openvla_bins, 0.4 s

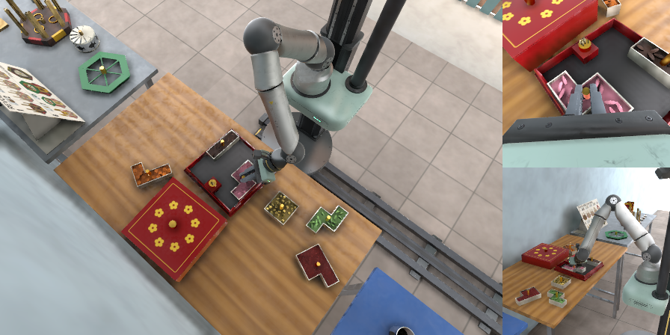R -27 35 1159, -72 38 58, -17 -91 38, 12. Base. Camera 1141, 0 -39 -92

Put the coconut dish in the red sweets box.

128 129 129 128 129 130 60 128 128 128
